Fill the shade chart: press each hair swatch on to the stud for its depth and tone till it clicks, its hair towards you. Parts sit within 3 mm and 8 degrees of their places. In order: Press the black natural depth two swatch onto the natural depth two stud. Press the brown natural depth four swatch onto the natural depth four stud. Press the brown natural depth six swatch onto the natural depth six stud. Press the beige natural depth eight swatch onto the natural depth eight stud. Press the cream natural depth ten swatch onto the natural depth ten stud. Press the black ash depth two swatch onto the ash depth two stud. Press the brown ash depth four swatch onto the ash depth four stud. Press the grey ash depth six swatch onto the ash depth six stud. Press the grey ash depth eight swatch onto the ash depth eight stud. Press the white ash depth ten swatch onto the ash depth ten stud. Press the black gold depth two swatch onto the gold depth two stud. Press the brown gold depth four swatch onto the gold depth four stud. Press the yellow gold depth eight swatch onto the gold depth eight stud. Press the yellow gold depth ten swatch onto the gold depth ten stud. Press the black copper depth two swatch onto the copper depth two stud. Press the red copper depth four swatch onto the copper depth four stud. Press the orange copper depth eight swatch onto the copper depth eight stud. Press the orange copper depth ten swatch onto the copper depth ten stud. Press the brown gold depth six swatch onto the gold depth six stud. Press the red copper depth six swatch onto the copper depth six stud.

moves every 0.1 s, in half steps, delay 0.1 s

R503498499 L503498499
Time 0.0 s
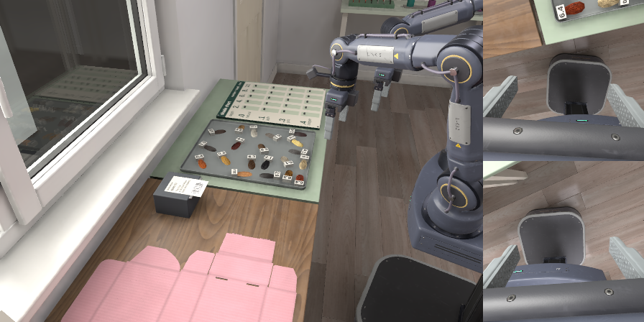C535 R614647539500600500552500585110e689567547 L568644493500600500552500585110e610567429

B502499498
B508495492
B516489483
B524484475
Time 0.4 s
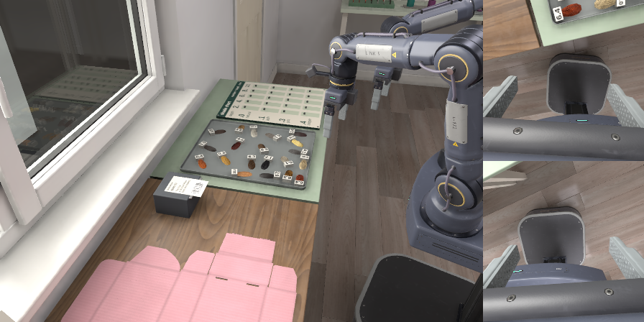C535 R614647542500600500553500585110e689567548 L567644496500600500554500584110e609567431

R500502504 L500500504 B530479468
B537475461
B543470454
L501500503 B547467449
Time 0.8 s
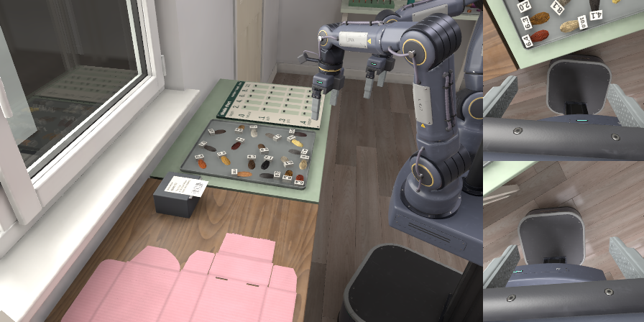C535 R615647564500600500562500579110e690567561 L564644524500600500562500578110e599567452

B551464445
B553462443
B556460439
B555460439
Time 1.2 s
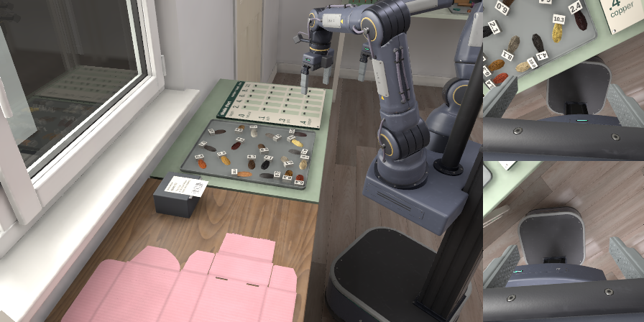C535 R622647600500600500574500567110e695567582 L565645568500600500574500567110e587567490

B555460440
B554461442
B554462442
B550465447
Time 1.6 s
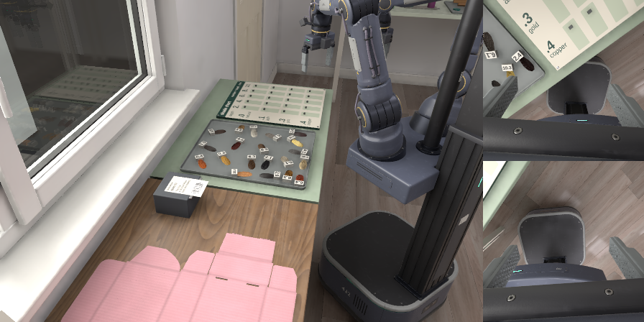C535 R636647635500600500585500552110e705567604 L574644614500600500585500552110e582567533

B544469453
B539473458
B533478464
B526482472
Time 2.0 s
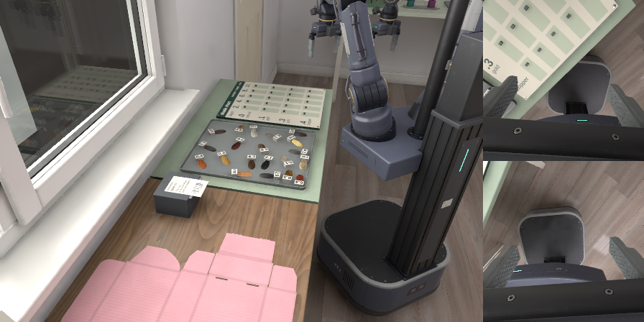C535 R651647660500600500592500540110e716567621 L587644648500600500592500540110e584567569

B519487479
B511493488
hold
hold
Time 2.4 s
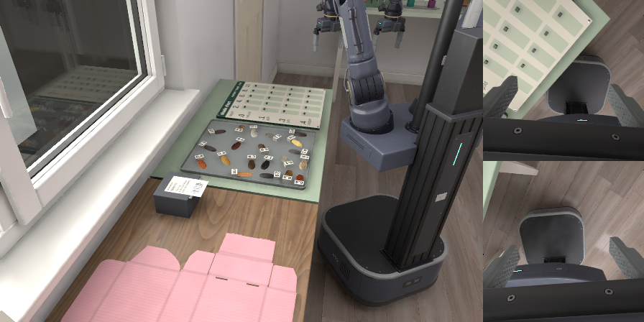C535 R658647669500600500594500535110e721567628 L593644661500600500594500535110e586567584

hold
hold
hold
hold
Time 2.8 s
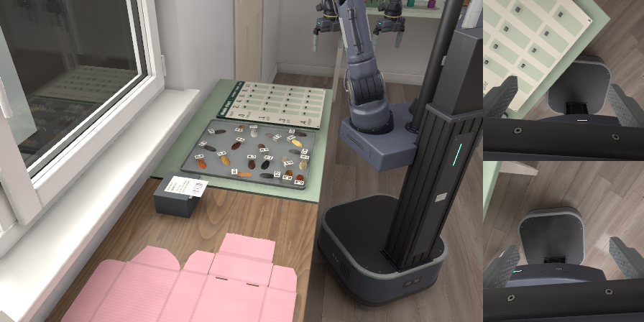C535 R658647669500600500594500535110e721567628 L593644660500600500594500535110e586567584

hold
L496498494500496500460
L489498485500488500460
L472500467500470500460
L455500447500452500500
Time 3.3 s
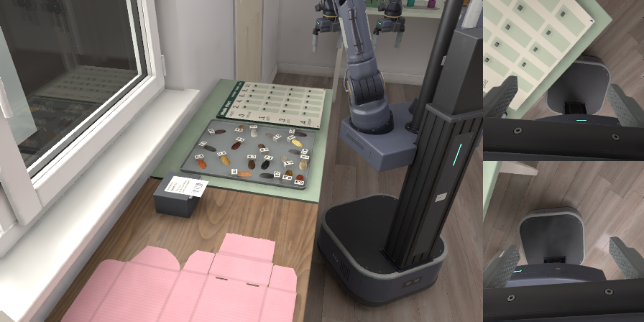C535 R658647669500600500594500535110e721567628 L591644659500600500592500539110e586567583

L439502428500434500500
L428508412500420500460
L427516403500414500460
L431524403499414502471
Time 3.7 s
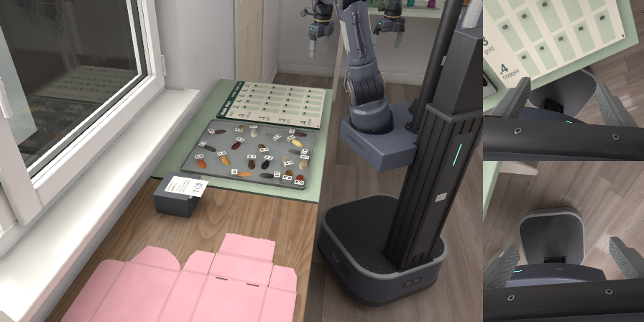C535 R658647669500600500594500535110e721567628 L579645645500600500564499576071e584567569

L432532401499412502500
L435536400500412500500
L441536401500414500500
L444534399498416499500
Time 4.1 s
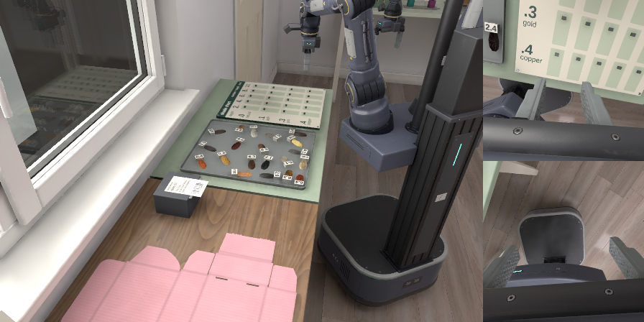C535 R658647669500600500594500535110e721567628 L564652623500600501504499600042e586569552

L445536396498414499500
L449536397499414502500
L453536397499414502500
L453536392499412502500
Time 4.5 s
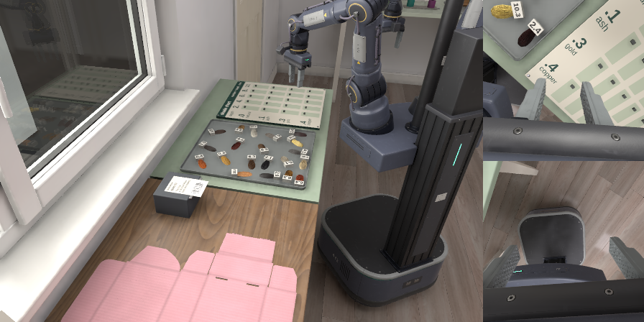C535 R658647669500600500594500535110e721567628 L552660602500600501443500582042e592570542

L458536390500414500500
L461536394500416500500e517494505
L464536392497414501500e507492516
L467536390497414501500
